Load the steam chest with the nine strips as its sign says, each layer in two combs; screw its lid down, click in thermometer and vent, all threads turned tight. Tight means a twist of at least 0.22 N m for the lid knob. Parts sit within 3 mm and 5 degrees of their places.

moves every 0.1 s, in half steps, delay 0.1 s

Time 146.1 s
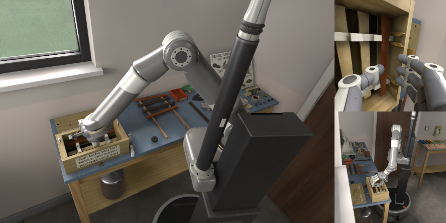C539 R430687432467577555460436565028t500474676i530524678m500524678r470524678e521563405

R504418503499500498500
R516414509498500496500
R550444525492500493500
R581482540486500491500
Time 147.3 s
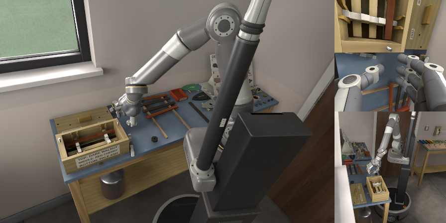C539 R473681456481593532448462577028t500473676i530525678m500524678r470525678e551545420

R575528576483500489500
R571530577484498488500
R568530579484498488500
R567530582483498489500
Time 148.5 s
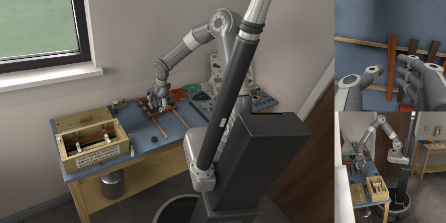C539 R512698503500600500441500581028t500473676i530525678m500524678r470525678e566558460

hold
hold
R518508513t500499500i500501500m500501500r500501500
R534516525
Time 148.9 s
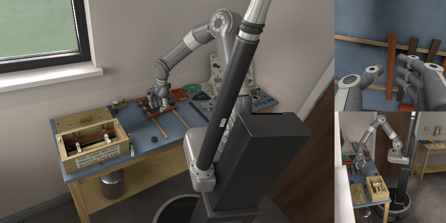C539 R512699503500600500441499581028t500473676i530525678m500524678r470525678e566558460

R536528524
R526534518
R514536509
R504532503499500498500
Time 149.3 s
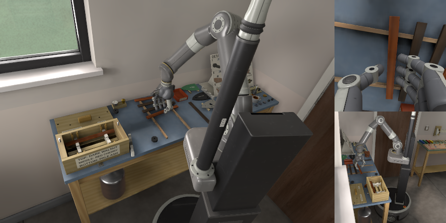C539 R519705508500600500441500581029t500473676i530525678m500525679r470525678e568561464

R502520499496500497500
R501508497495500496500
R503500496496500497500
R501500497
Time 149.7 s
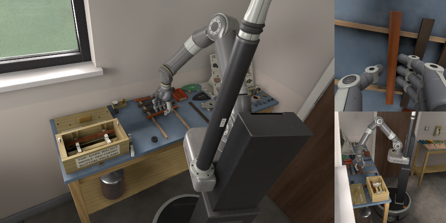C539 R519709507502600497441503581030t500473676i530525678m500525679r470525678e566564467

hold
hold
Rt500506500i500495500m500494500r500495500
hold
Ri500495500m500494500r500495500
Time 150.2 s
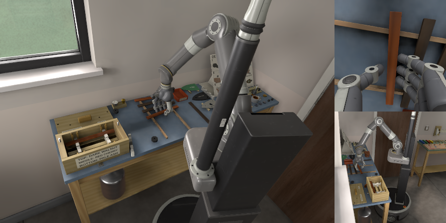C539 R519709507502600497441503581026t500475676i530524678m500523679r470523678e566564467

Rt500506500i500495500m500494499r500495500
Rt500501500i500495500m500498499r500495500
Rt500502499i500499500m500498499r500499500
Rt500505498i500499499m500497499r500499499
Rt500509497i500498499m500496499r500498499
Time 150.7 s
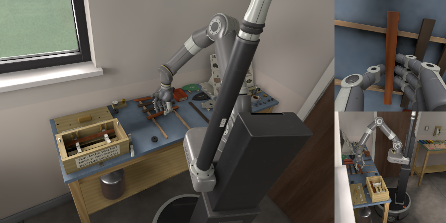C539 R519709507502600497441503581020t500477677i530519679m500519678r470519679e566564467

Rt500510496i500497498m500495498r500496498
Rt500509497
R500496500i500496498m500494498
R500488500
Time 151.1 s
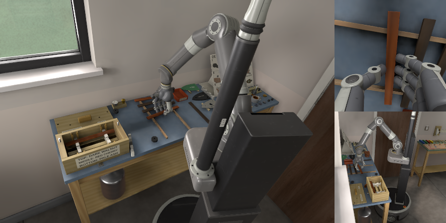C539 R519709507502600497441503581018t500479676i530520678m500520678r470520678e566564467

R500476500i500496499
R500466500
R500460500
R502458499
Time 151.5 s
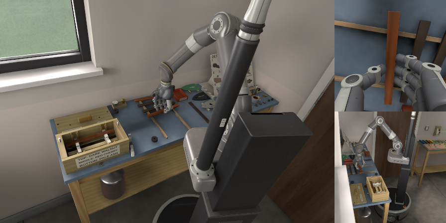C539 R519703507502600497441503581018t500479676i530520678m500520678r470520678e568560464

R501468502
R500486500
hold
R500500500
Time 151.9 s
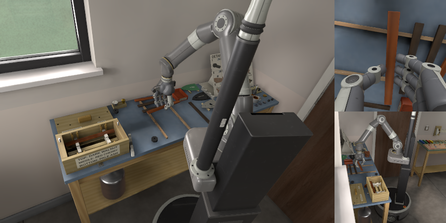C539 R519698507502600497441503581018t500479676i530520678m500520678r470520678e569558462

hold
R496488497
R490470494499500498500
R470458482495500496500
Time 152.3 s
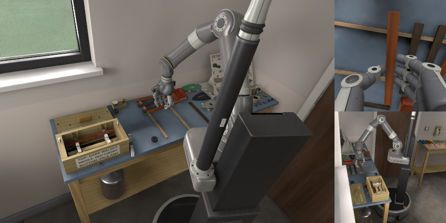C539 R519697507502600497441503581018t500479676i530520678m500520678r470520678e569558461

R442458468491502496500
R419466455487502493500
R410472446486502491500
R410478439486502491500
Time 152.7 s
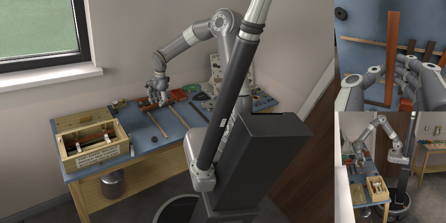C539 R508688501505599491442510581018t500479676i530520678m500519678r470520678e564558459

R416480432486504491500e454522504
R420480427487504493500e455520501
R425482424487502493500e453520498
R426482422486502491500e452520494
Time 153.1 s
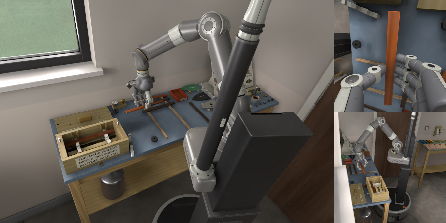C539 R489683486511598481445522581018t500479676i530520678m500519678r470520678e554562459

R427482419486502491500e452522494
R429480418487502493500
R432482416487502493500
R434482415487502493500
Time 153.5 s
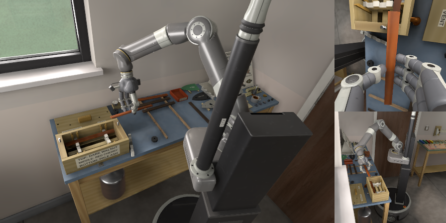C539 R473679468517594472448533579018t500479676i530520678m500520678r470520678e543566457

R434482415487502493500
R434482415489504492500
R434482415488504491500
R433484413486502491500
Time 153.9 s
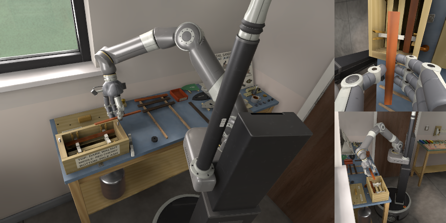C539 R458675449522590463452543576018t500479676i530520678m500519678r470520678e531573454

R433486413487502493500
R437494416487502493500
R440506419487502493500
R452524437491502496500
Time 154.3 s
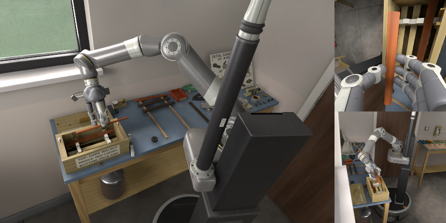C539 R444672430527585455456553573018t500479676i530520678m500519678r470520678e518583448

R472538465495502498500
R492534489
R500518500
hold
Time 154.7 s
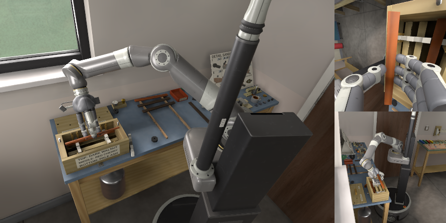C539 R437678420529582451458557570018t500479676i530520678m500519678r470520678e510592445

R500498500
hold
R500512500497500499500
R502536499493500495500
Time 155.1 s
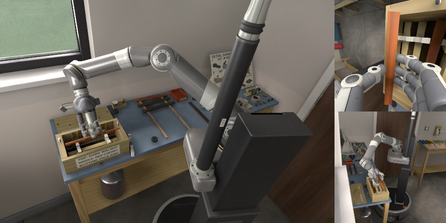C539 R437679420529582451458557571018t500479676i530520678m500519678r470520678e510592446

R503552496492500493500
R503554494493500495500
R505546493
R505540493
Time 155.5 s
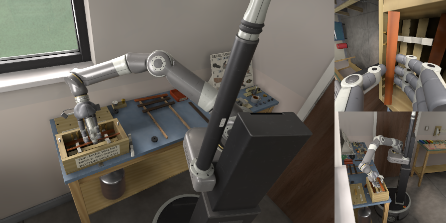C539 R437688419532578446460563567018t500479676i530520678m500519678r470520678e507600447

R504534495
R504526498
R502518499505500502500e502502504
R500510500510500506500
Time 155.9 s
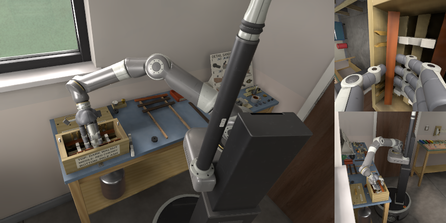C539 R438696418532578446460563567018t500479676i530520678m500519678r470520678e506603447

R500506500511500508500
hold
hold
hold
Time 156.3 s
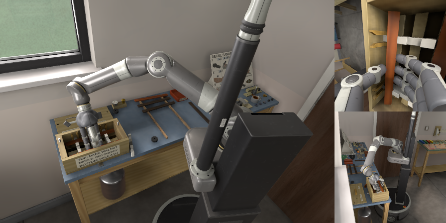C539 R438698418529582451459557571018t500479676i530520678m500519678r470519678e507600447

Rt500504498i500498499m500497499r500498499
R499500503t500501500i500501500m500500501r500500501
R497502504t500498500i500502500m500502500r500502500
R497500504t500497500i500503500m500503500r500503500
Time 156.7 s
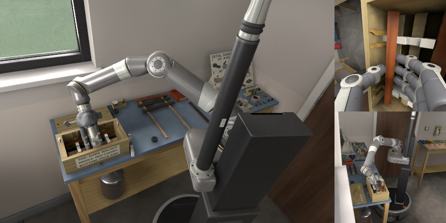C539 R438698418529582451458557571020t500478676i530521678m500520679r470520678e507600448

R499498503i500503500m500504499r500504499
R499494503t500498500i500502500r500503500
R499490503m500502500
R499488503
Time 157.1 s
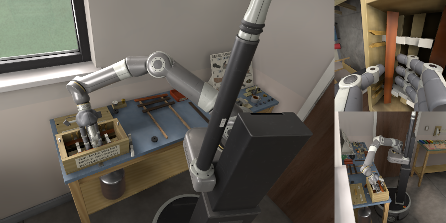C539 R437697419529582451458557571026t500475676i530523678m500523678r470523678e507600447

R501490502
R500496500
hold
hold
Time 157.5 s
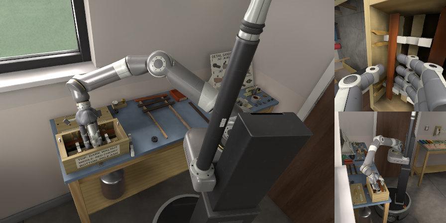C539 R437696419529582451458557571027t500474676i530523678m500524678r470524678e507600447

R500478500
R500454500
R502438499
R504432503
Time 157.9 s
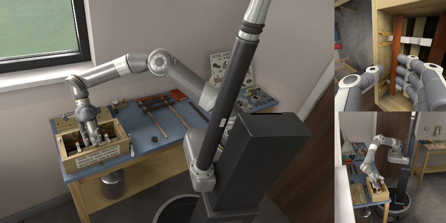C539 R437689419529582451458557571027t500474676i530523678m500524678r470524678e508597447

R508428514
R514434531503500501500
R526458561506500503500
R539488586509498504500
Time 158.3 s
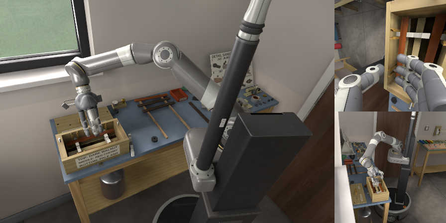C539 R439675424528583452458555572027t500474676i530523678m500524678r470524678e513589446

R543508597509500504500
R542516595509500504500
R544516594509500504500
R544516594509500504500e535490536
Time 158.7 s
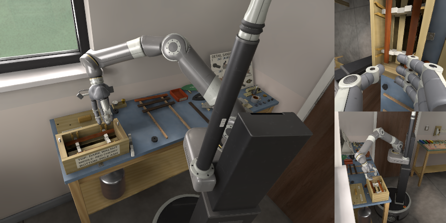C539 R448677445525587458456549575027t500474676i530523678m500524678r470524678e521583452

R542516595509500504500
R542518595510500506500
R543518593510500506500
R546516593510500506500
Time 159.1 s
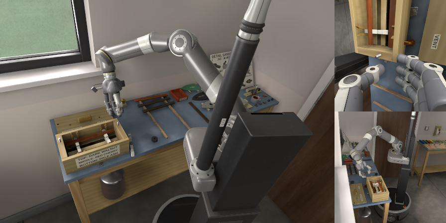C539 R459681469521591465454541579027t500474676i530523678m500524678r470524678e530580461

R547518595510500506500
R549518594510500506500
R549518592512500505500
R553518590512500505500
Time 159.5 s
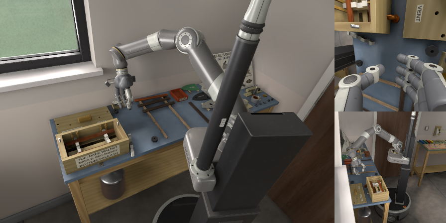C539 R468685487517594471453534581027t500474676i530523678m500524678r470524678e536579465

R554518587510500506500
R555518586510500506500
R560520586512500505500
R561520583513500507500
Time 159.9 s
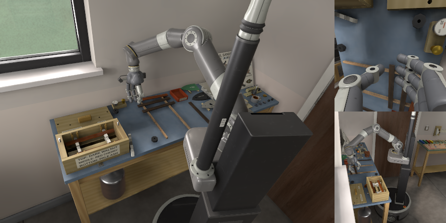C539 R480689507513597478451525584027t500474676i530523678m500524678r470524678e543579470

R562518578511500508500
R563516571510500506500e544500522
R553514556509500504500
R539512538506500503500
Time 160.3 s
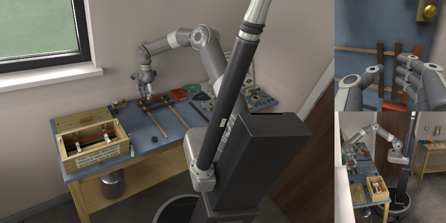C539 R494693524508599486450516585027t500474676i530523678m500524678r470524678e552578475

R519504519
hold
hold
hold
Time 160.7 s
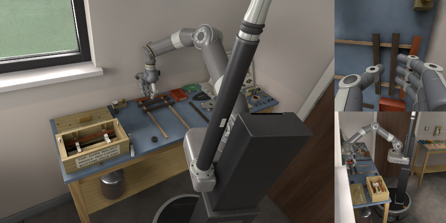C539 R497694527507599488450514586027t500474676i530523678m500524678r470524678e555578476

R519510510t500498500i500502500m500501500r500502500
R537522519
R541534521
R529540516m500501500
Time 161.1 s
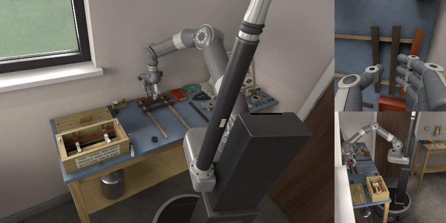C539 R502697530507599488450514586029t500473676i530525678m500525678r470525678e557579477

R516540509
R504534503
R500520500
hold
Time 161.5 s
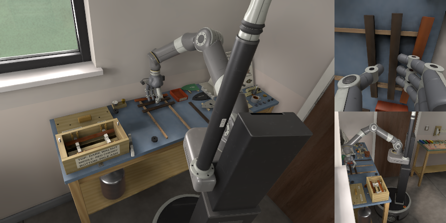C539 R505706532507599488450514585030t500472676i530525678m500525678r470526678e558583481

hold
hold
R504500491
R509500484
R512498480
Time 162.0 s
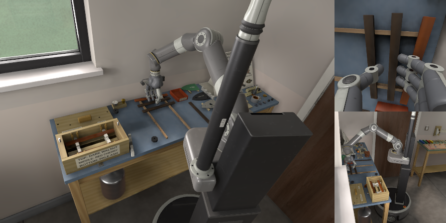C539 R505706531507599488450514586030t500472676i530525678m500525678r470526678e558583480

R511496483
R509490486
R507480492
R503468496
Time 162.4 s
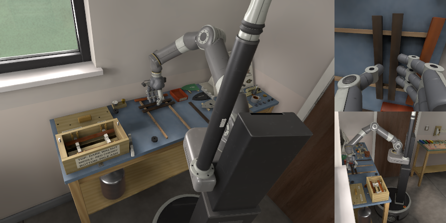C539 R508705527507599488450514586030t500472676i530525678m500526678r470526678e560579479

R500462500
R499474503
hold
R500500500
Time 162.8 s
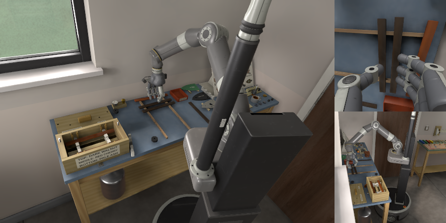C539 R508698527507599488450514586030t500472676i530525678m500526678r470526678e561576476

hold
Rt500487500i500513500m500513500r500513500
Rt500471502i500520503m500519503r500519503
Rt500469502i500520503m500520503r500520503
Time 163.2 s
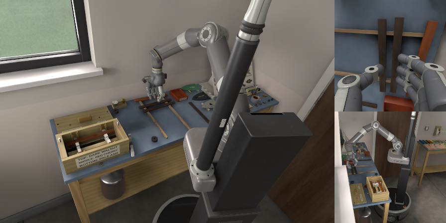C539 R508698527507599488450514586034t500471676i530527678m500527678r470527678e561576476

Rt500482502i500521501m500521501r500521501
Rt500489502i500521500m500521500r500521500
Rt500492502i500520499m500521499r500521499
Rt500492501i500515499m500516499r500515499
